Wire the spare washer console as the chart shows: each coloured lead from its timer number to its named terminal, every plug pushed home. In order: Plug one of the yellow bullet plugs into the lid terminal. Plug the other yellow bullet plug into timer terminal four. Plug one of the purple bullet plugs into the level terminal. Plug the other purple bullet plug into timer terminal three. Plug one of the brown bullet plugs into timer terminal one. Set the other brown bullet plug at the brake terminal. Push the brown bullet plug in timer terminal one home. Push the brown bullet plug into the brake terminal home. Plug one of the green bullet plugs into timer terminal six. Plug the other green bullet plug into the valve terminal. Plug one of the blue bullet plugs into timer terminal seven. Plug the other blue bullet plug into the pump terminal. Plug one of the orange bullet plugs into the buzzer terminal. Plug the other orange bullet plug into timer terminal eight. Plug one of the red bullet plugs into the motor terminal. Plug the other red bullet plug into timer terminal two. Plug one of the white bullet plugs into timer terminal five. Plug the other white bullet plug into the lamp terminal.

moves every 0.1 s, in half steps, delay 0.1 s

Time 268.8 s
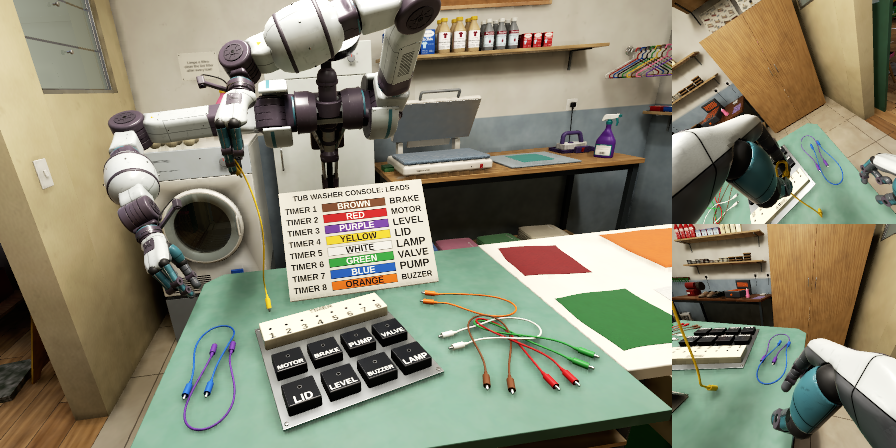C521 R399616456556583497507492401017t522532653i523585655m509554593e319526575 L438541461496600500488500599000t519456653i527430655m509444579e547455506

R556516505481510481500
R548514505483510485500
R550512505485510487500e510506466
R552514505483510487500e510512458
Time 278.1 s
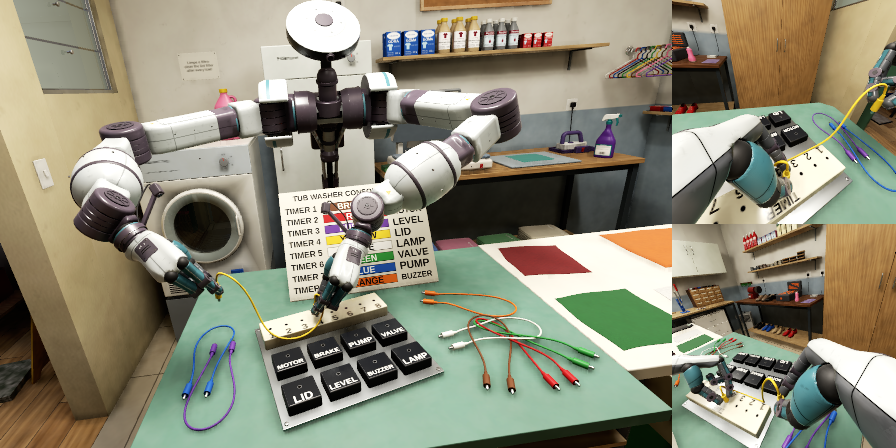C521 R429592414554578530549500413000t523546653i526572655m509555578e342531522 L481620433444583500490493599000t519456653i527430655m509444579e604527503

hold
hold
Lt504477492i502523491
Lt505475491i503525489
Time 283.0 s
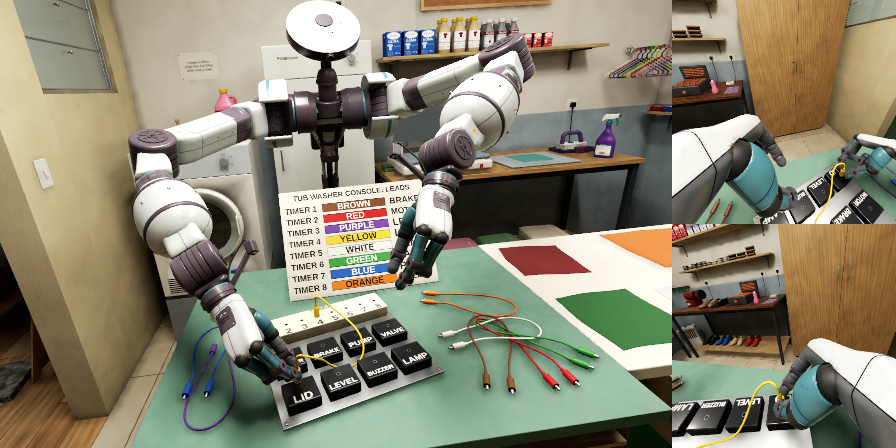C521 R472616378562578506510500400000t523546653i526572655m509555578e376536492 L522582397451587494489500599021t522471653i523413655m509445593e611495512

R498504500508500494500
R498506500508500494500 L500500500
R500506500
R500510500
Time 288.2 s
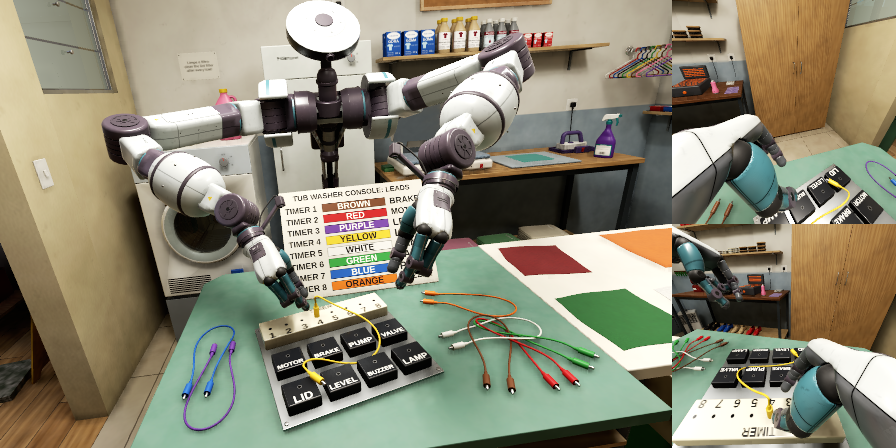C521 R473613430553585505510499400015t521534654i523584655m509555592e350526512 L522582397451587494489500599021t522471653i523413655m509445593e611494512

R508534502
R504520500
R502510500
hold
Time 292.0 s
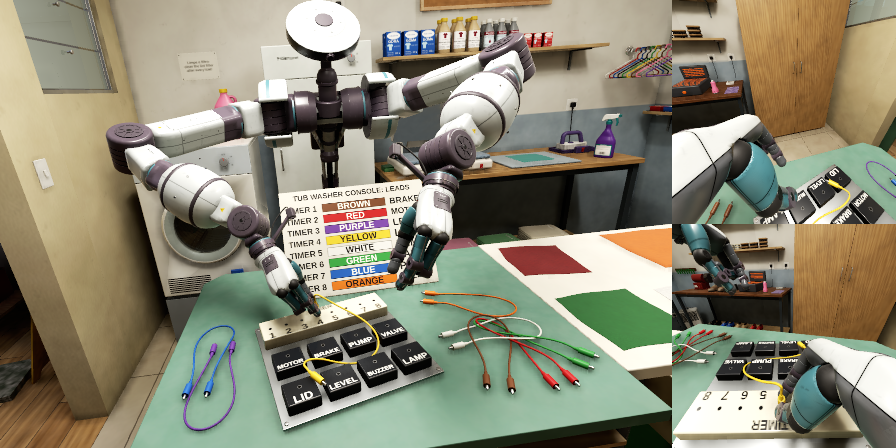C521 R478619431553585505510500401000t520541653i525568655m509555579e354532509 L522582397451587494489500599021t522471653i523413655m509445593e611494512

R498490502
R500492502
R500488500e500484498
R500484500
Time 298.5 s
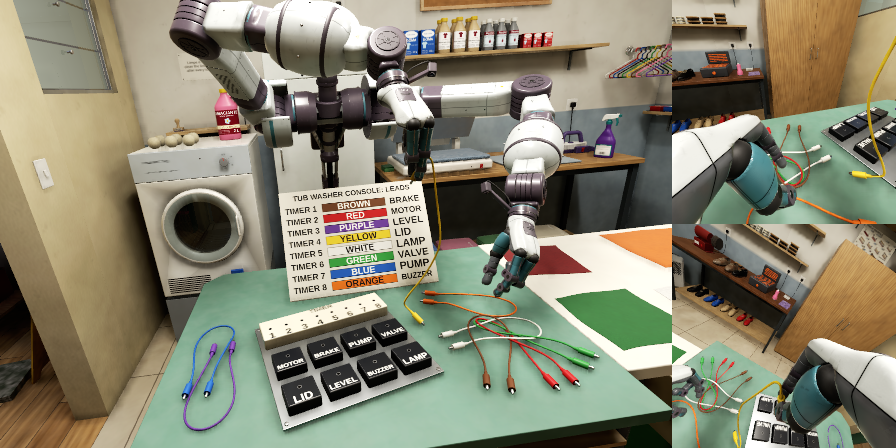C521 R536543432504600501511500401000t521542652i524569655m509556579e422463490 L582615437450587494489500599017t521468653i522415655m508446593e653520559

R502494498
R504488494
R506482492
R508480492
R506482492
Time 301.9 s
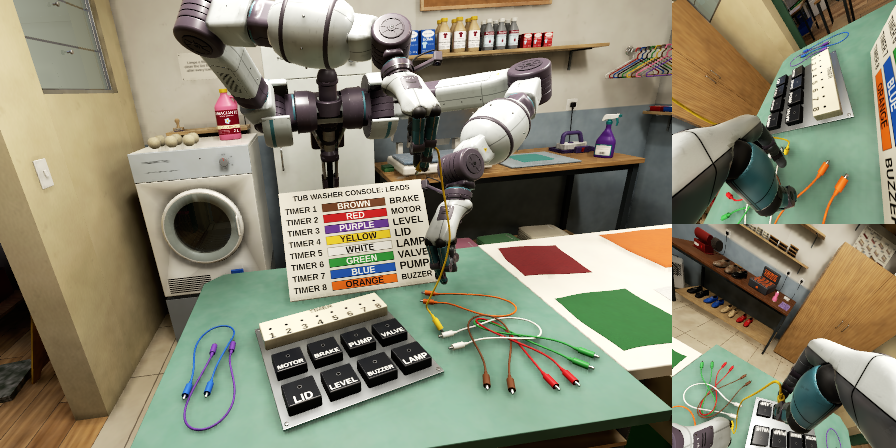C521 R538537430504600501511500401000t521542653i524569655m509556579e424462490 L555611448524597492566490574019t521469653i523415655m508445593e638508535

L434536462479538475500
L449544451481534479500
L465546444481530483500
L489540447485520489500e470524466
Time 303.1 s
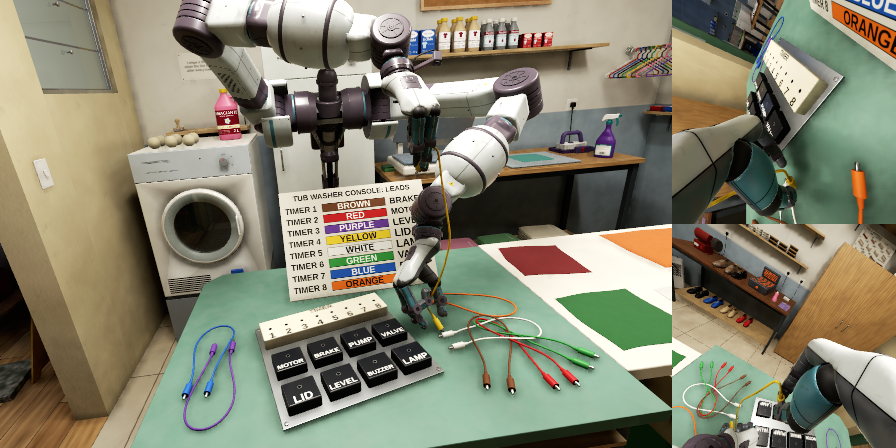C521 R538537430504600501511500401000t521542653i524569655m509556579e424462490 L544627428537584461586485549019t521469653i523415655m508445593e624516519

L502500500
hold
hold
hold
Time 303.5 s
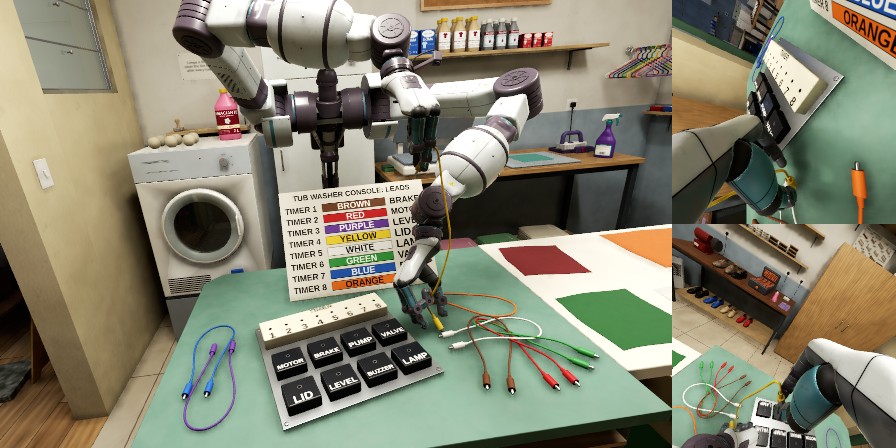C521 R538537430504600501511500401000t521542653i524569655m509556579e424462490 L545627428537584461586485549019t521469653i523415655m508445593e624516519

hold
hold
hold
hold
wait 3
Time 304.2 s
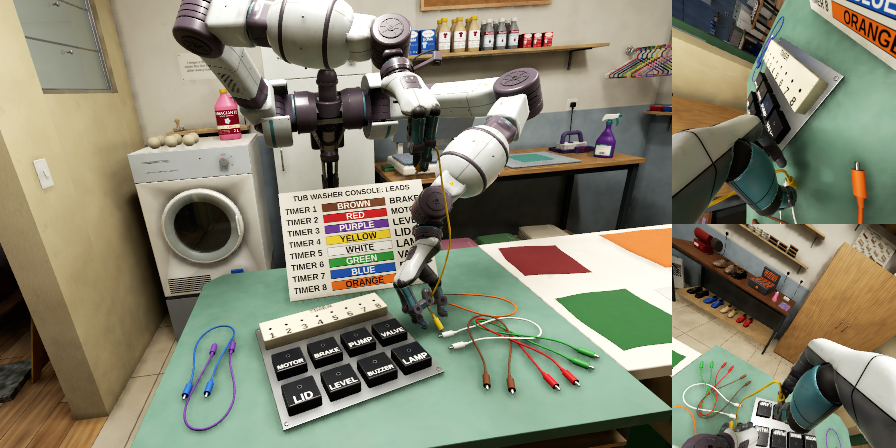C521 R538537430504600501511500401000t522542653i524569655m509556579e424462490 L545627428537584461586485549019t521469653i523415655m508445593e624516519

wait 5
Rt503520493
hold
hold
hold
hold
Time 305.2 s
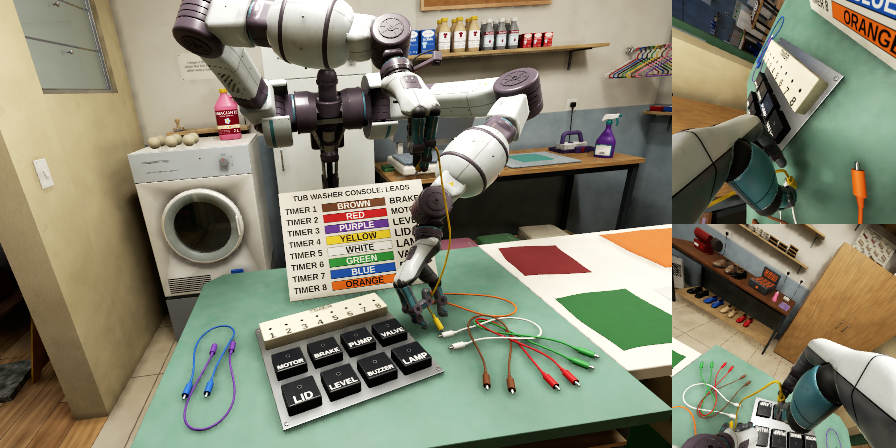C521 R538537430504600501511500401000t521542652i524569655m509556579e424462490 L545627428537584461586485549019t521469653i523415655m508445593e624516519

hold
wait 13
L504506498502502502500
L508510496504504502500
L510512497504504502500
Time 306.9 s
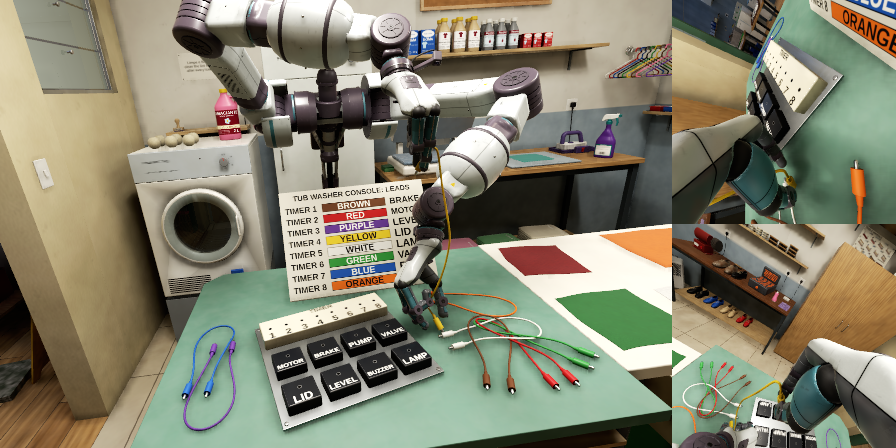C521 R538537430504600501511500401000t521542652i524569655m509556579e424462490 L545628428536585462587485548019t521469653i523415655m508445593e624516519

L508512496504504504500e504508504
L506510498
hold
hold
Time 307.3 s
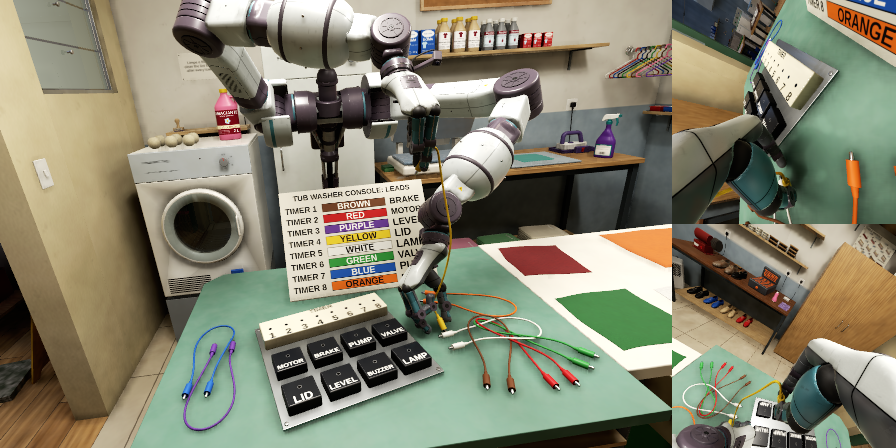C521 R538537430504600501511500401000t521542652i524569655m509556579e424462490 L546630427533587463588486546019t521469653i523415655m508445593e625516519

hold
hold
hold
hold
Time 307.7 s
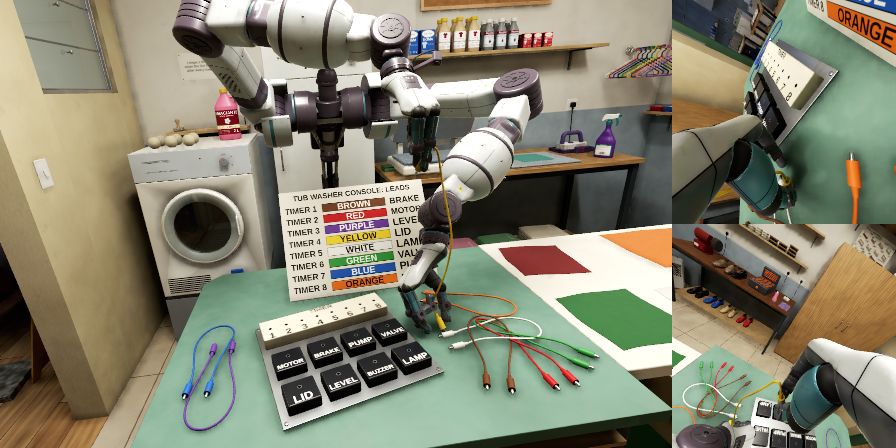C521 R538537430504600501511500401000t521542652i524569655m509556579e424462490 L546630427533587463588486546019t521469653i523415655m508445593e625516519

L500498500
hold
hold
hold
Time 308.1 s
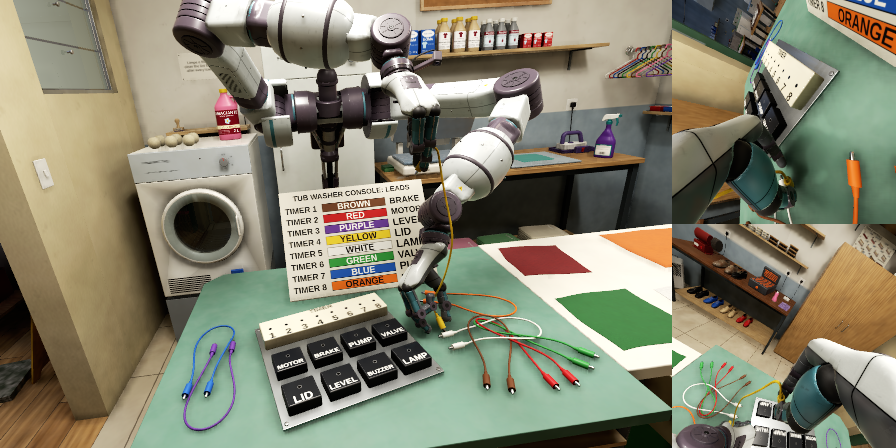C521 R538537430504600501511500401000t521542652i524569655m509556579e424462490 L546630427533586463588486546019t521469653i523415655m508445593e625516519

hold
hold
hold
hold
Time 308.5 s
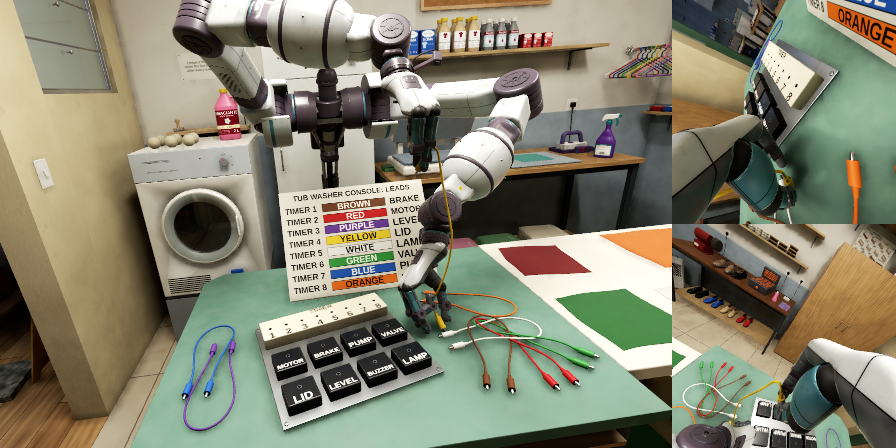C521 R538537430504600501511500401000t521542652i524569655m509556579e424462490 L546630427533587463588486546019t521469653i523415655m508445593e625516519

hold
hold
hold
hold
hold
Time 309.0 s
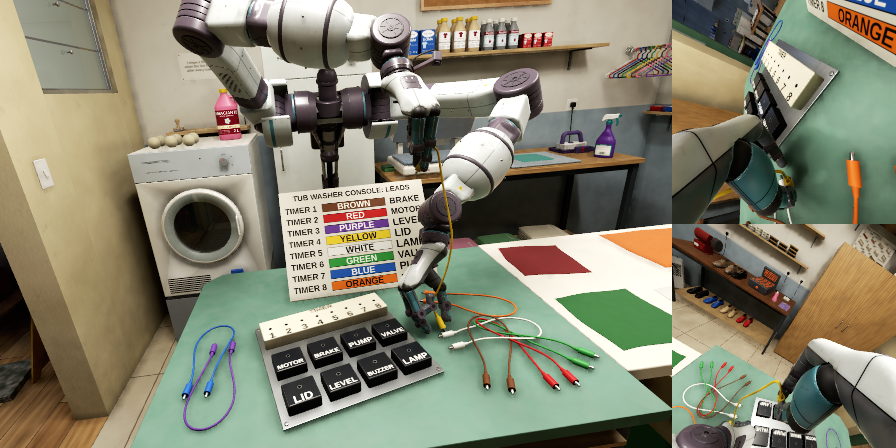C521 R538537430504600501511500401000t521542652i524569655m509556579e424462490 L546630427533586463588486546019t521469653i523415655m508445593e625516519

hold
hold
hold
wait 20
Lt500499500i500502500
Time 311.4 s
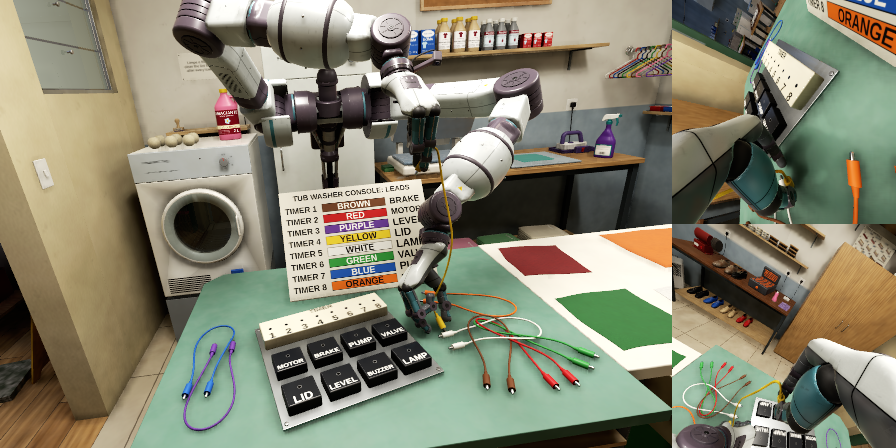C521 R538537430504600501511500401000t521542652i524569655m509556579e424462490 L546630427533586463588486546019t521469653i523415655m508445593e625516519

L502500504t500495500i500506500
L506502506t500494500i501507500
Lt500495500i501507500
Lt500495500i501507500
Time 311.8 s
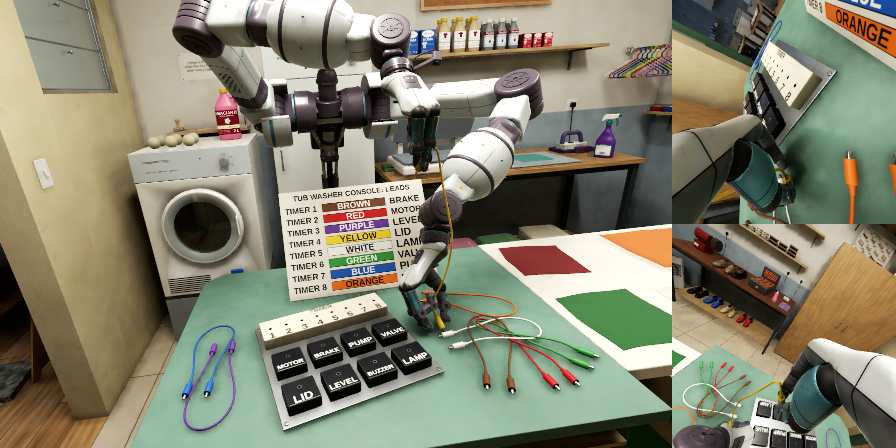C521 R538537430504600501511500401000t521542652i524569655m509556579e424462490 L547630428533586463588486546011t521465653i523420655m508445593e625516520

Lt500496500i501506500
L500500500t500495500i501507500
Lt500495500i501506500
Lt500495500i501507500
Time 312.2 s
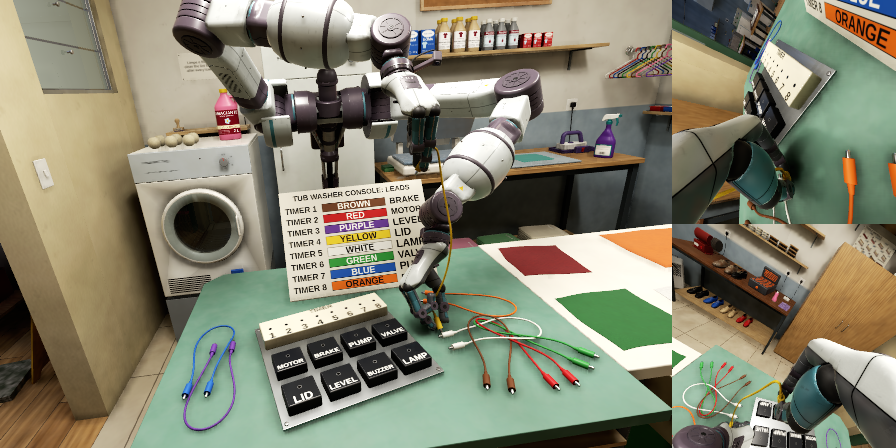C521 R538537430504600501511500401000t521542652i524569655m509556579e424462490 L547630428533586463588486546003t521460654i524428656m508445593e625516520

Lt500492498i501509497m500500499
Lt502482495i503519494m500501496
Lt503475492i504525490
Lt503476492m500500496
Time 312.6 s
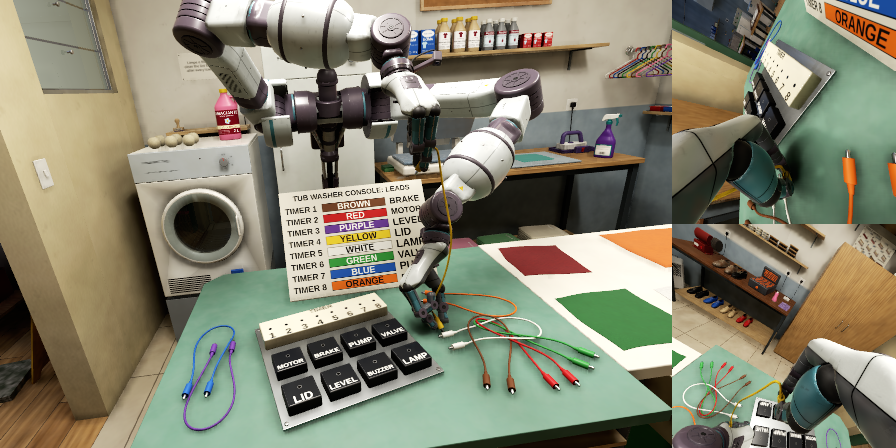C521 R538537430504600501511500401000t521542652i524569655m509556579e424462490 L547630428533586463588486546000t521458654i525431656m508446591e626516520

Lm500500496
Lm500500496
Lt504480494i502521492m500500496
Lt504487496i501515495m501500496
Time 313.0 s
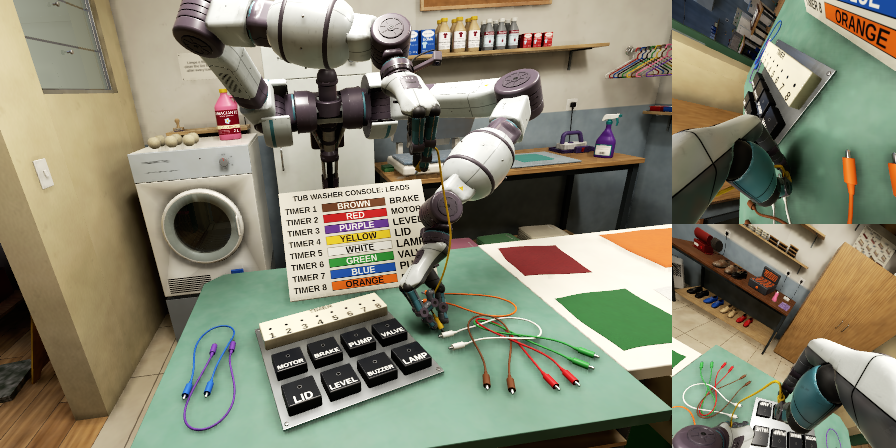C521 R538537430504600501511500401000t521542652i524569655m509556579e424462490 L547630428533587463588486546000t518457653i526431656m508446586e626516520

Lt505489497i502513496m501500496
Lm500500496
Lt504488497
Lm500499498
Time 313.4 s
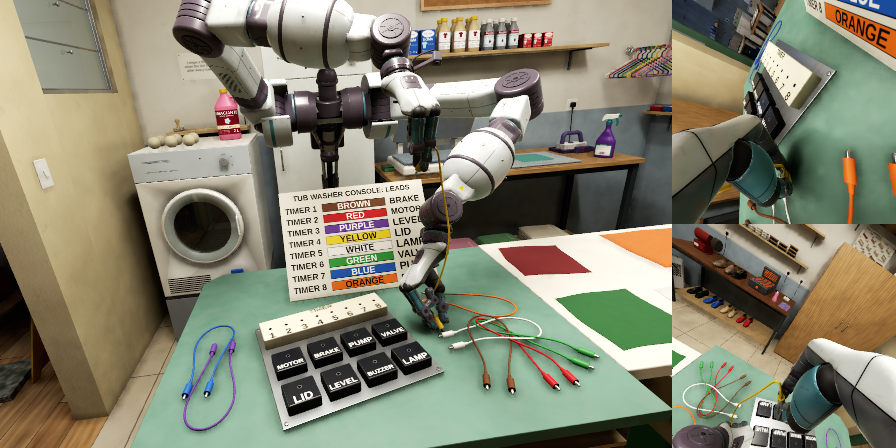C521 R538537430504600501511500401000t521542652i524569655m509556579e424462490 L547630428533586463588486546000t519458653i525431656m509446581e626516520

hold
hold
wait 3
Li502512496m500499499
Lt503492498i500506497m500500503
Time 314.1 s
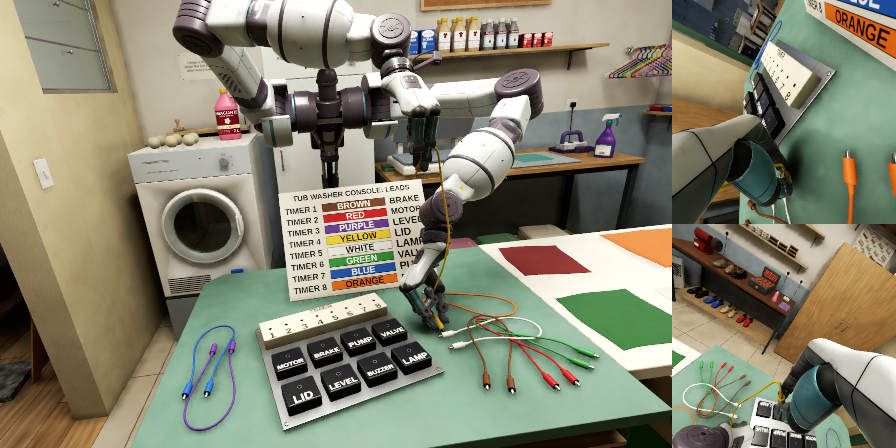C521 R538537430504600501511500401000t521542652i524569655m509556579e424462490 L547630428533587463588486546000t519458654i525431656m509445579e626516520

Lt503500499i499497499m500500507
Lt503505500i499491499m500503511
Li499491499m499501510
Lt501505500i499492499m500500503
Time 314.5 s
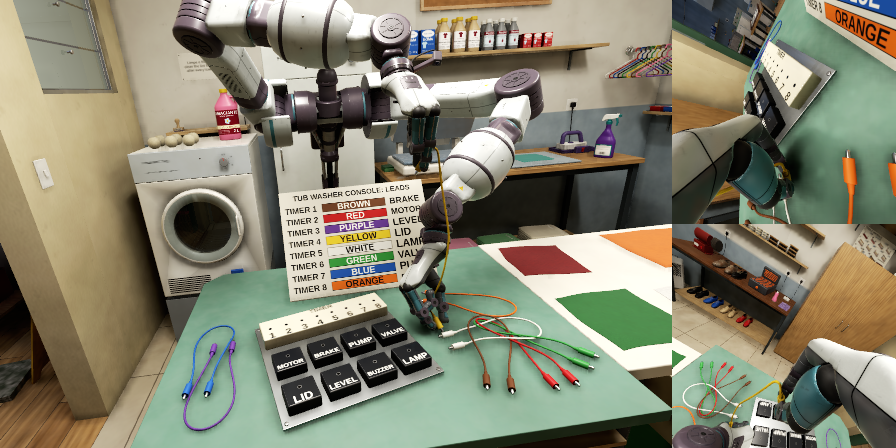C521 R538537430504600501511500401000t521542652i524569655m509556579e424462490 L547630428533587463588486546004t521460653i524425655m509446588e626516520

Lt500502500i499497500m500499503
hold
hold
Lt500499500i500501500
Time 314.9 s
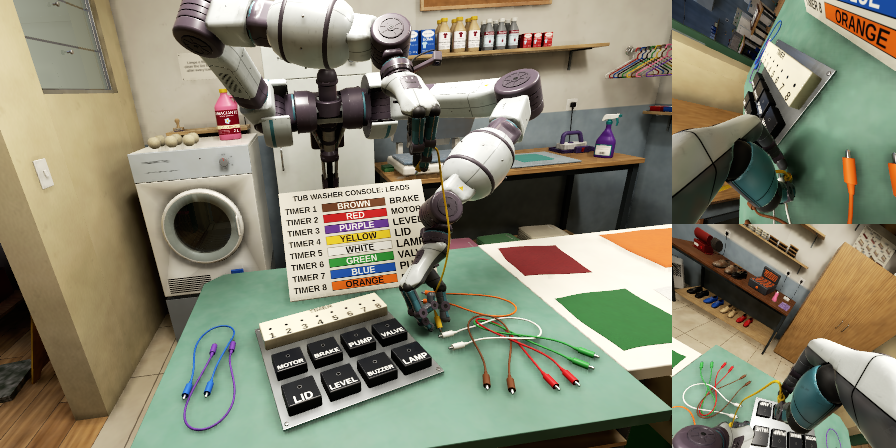C521 R538537430504600501511500401000t521542652i524569655m509556579e424462490 L547630428533586463588486546010t521464653i523420655m509446593e626516520

hold
L500502502
L500504504
L500502504
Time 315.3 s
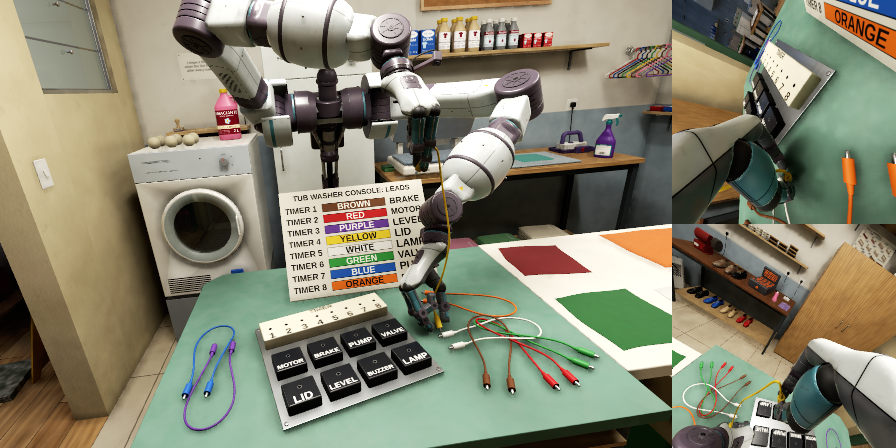C521 R538537430504600501511500401000t521542652i524569655m509556579e424462490 L547630428533586463588486546009t522463653i523421655m509446593e626516520

hold
Rt503519494i504480492
hold
hold
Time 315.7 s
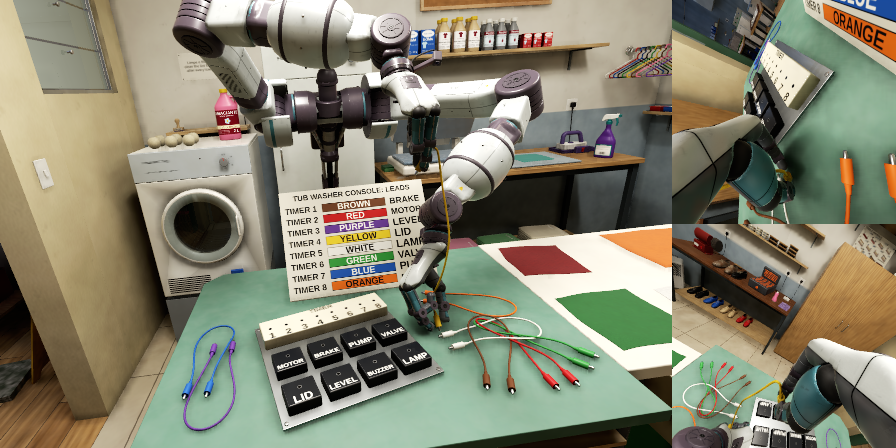C521 R538537430504600501511500401000t521542652i525569655m509556579e424462490 L547630429533586463588486546009t522463653i523421655m509446593e626517520

hold
hold
L500500502498504498500
L500500504494510498500
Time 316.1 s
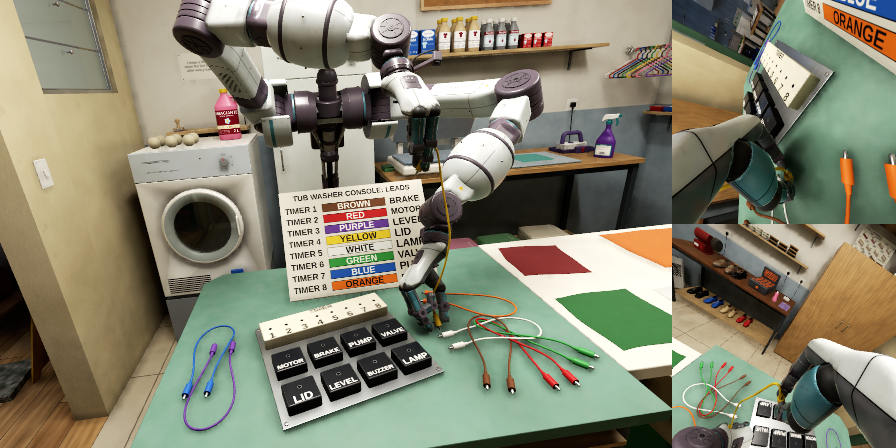C521 R538537430504600501511500401000t520542652i527569655m509556579e424462490 L547630428533586462588486545009t522463653i523421655m509446593e626517520

L502500504494510500500
L502500504494510500500
L500498504494510498500
L500500504494510498500
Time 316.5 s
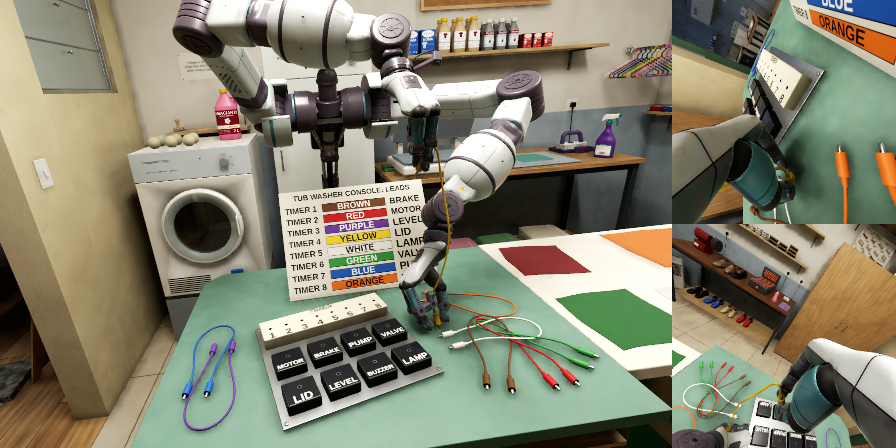C521 R538537430504600501511500401000t520542652i527569655m509556579e424462490 L547630429531584456591487539009t522463653i523421655m509446593e628518522

Rt505519494 L500500504494510498500
L500500506496510500500
L500498504496512500500
L502500502494512498500
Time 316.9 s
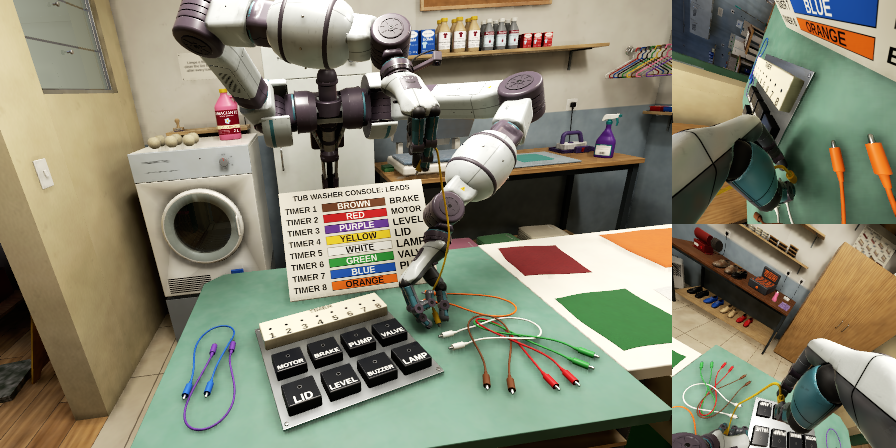C521 R538537430504600501511500401000t520542652i527569655m509556579e424462490 L547630430528582450594487531009t522463653i523421655m509446593e630518524

L502500504494510498500
L502500506494510500500
Rt506520493 L502500504494510500500
L502502504496510500500
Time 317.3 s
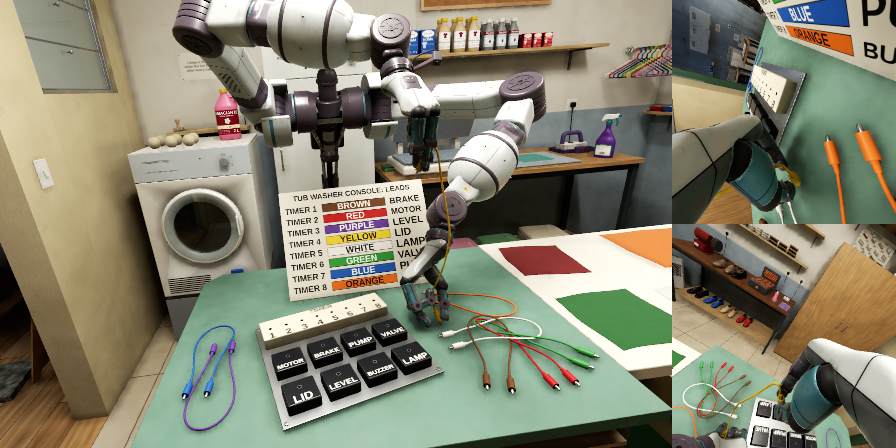C521 R538537430504600501511500401000t520542652i527569655m509556579e424462490 L547629430525579444596488525009t522463653i523421655m509446593e631518525

L500500502
L498498500498502500500
Ri501481493
hold
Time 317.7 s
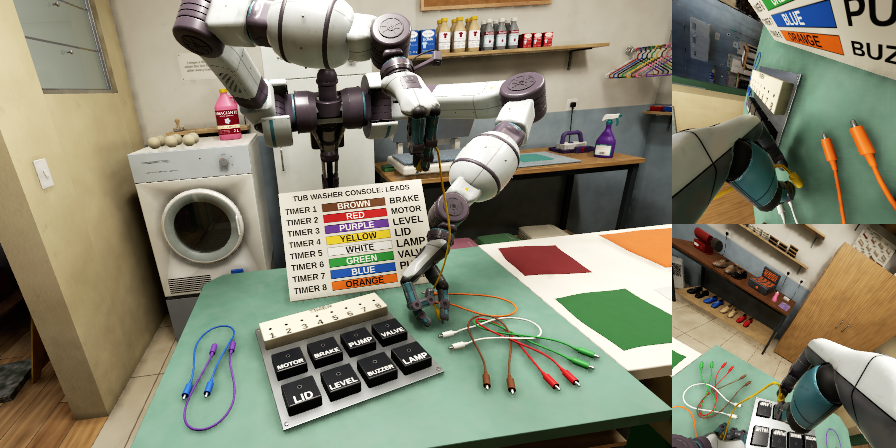C521 R538537430504600501511500401000t521543652i527569655m509556579e424462490 L547629431523578442597488522009t522463653i523421655m509446593e632519526

hold
hold
hold
L500498500502496500500t500501500i500499500
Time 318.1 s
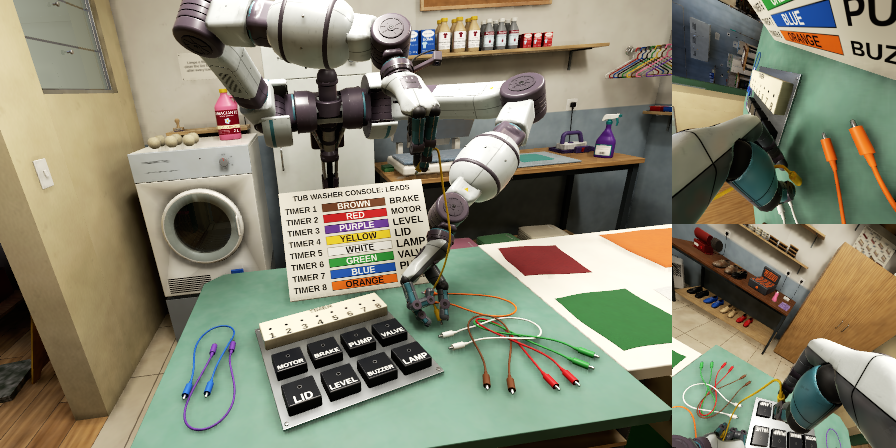C521 R538537430504600501511500401000t522543652i524570656m509556579e424462490 L547629431523578442597488522009t522463653i523421655m509446593e632519527

L498494502506492500500t500505500i500496500
L494486506510484503500t500507500i499494500
L492480508514476505500
L495470516518468509500e492476494
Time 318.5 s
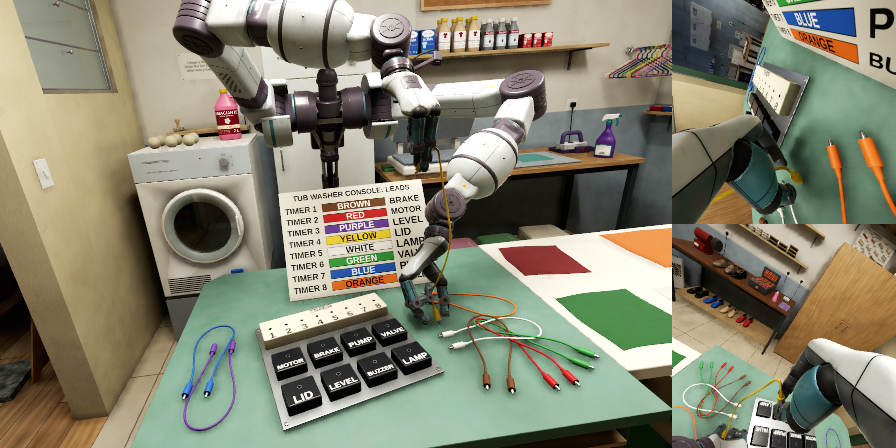C521 R538537430504600501511500401000t522543652i524570656m509556579e424462490 L546628432527581449595488530017t521468653i523416655m509446593e631517526

Rt504518494i504479492 L501458524521462511500
L508450538521458513500i500499500
L517446547521458513500
L531448552523458517500
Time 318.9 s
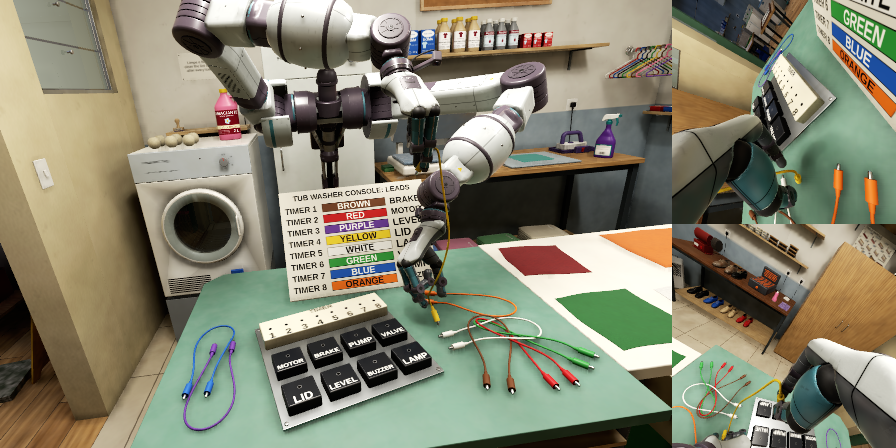C521 R538537429504600501511500401000t522543652i526569656m509556579e424462490 L548617441531591473581489557019t521470653i523415655m509446593e634511529

L542450546523456521500
L554466533523452527500e543488558
L565480516522452533500e539498558
L568492498520452537500e537512556
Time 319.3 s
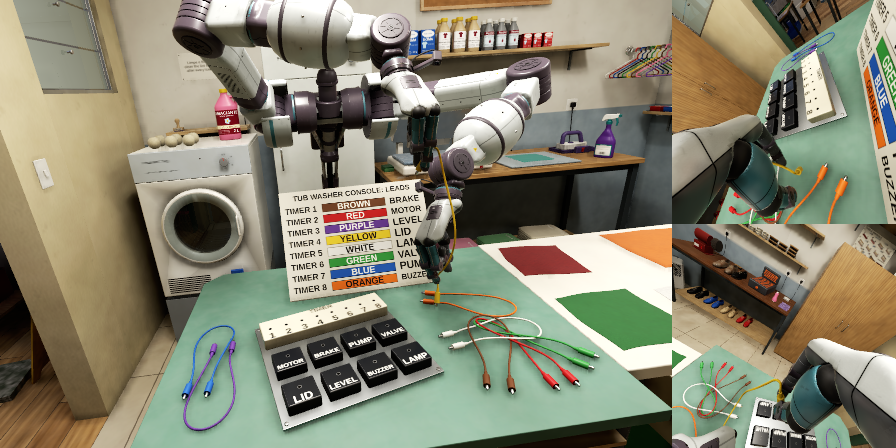C521 R538537430504600501511500401000t522543652i526569656m509556579e424462490 L556610449520598495563491577019t521470653i523414655m509446593e640508538

L569496484518452539500e531518550
L567508478514452541500e528528544
L566506469508452540500e526528543
L564508467504454540500
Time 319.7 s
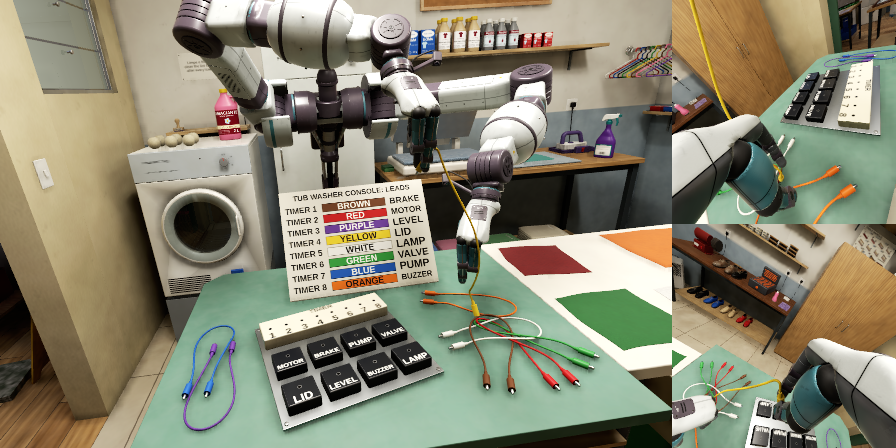C521 R538537430504600501511500401000t522543652i526569656m509556579e424462490 L569610446490599509533495594019t521470653i523414655m509446593e648512549

L562510465502454540500
L560512467498456538500
L552510471494460534500
L537508480495470526500
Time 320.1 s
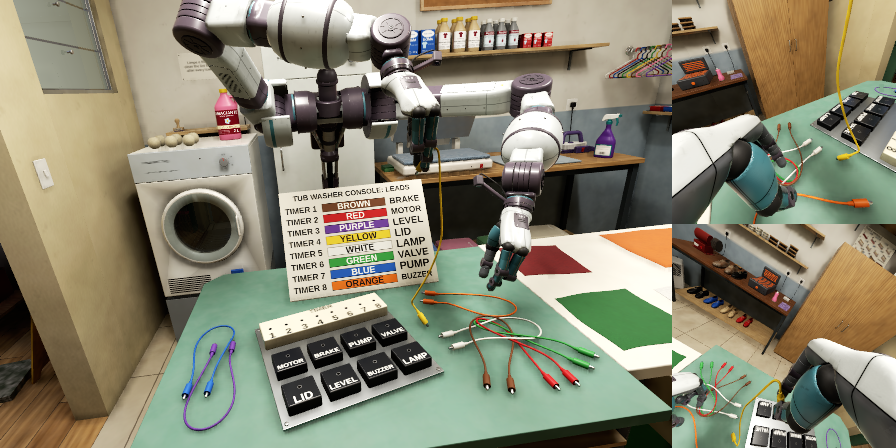C521 R538537430504600501511500401000t522543652i526569656m509556579e424462490 L582611437457590500497499600019t521470653i523414655m509446593e653520559

L523504487495482516500e505506512
L508502492
hold
L498500500500500500500
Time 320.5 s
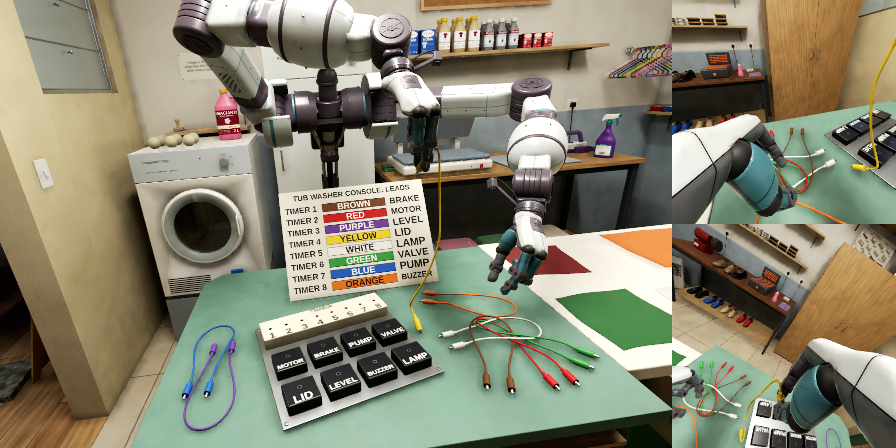C521 R538537430504600501511500401000t522543652i526569656m509556579e424462490 L585612435451587495489500599019t521470653i523414655m509446593e653521560

hold
hold
hold
hold
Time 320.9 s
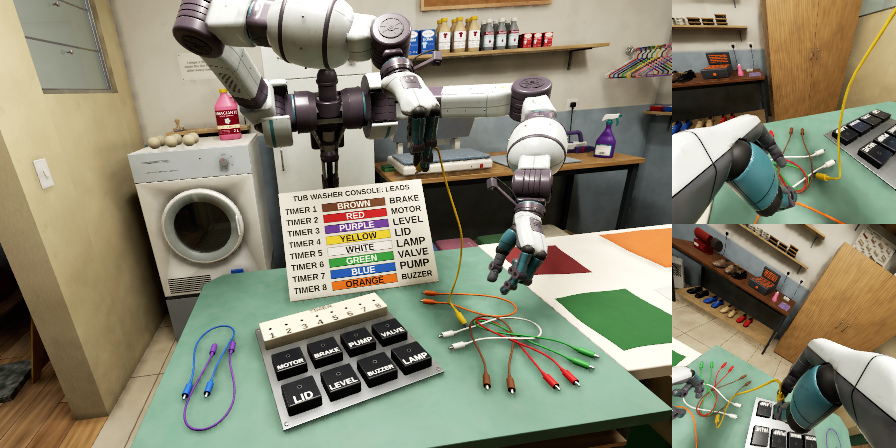C521 R538537430504600501511500401000t522543652i526569656m509556579e424462490 L585612435450587495489500599019t521470653i523414655m509446593e653521560

hold
hold
hold
hold
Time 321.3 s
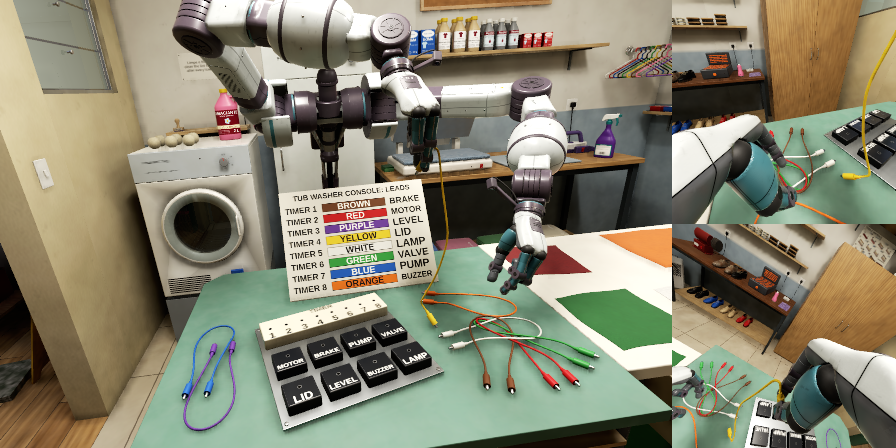C521 R538537430504600501511500401000t522543652i526569656m509556579e424462490 L585612435450587495489500599019t521470653i523414655m509446593e653521560

hold
hold
hold
hold
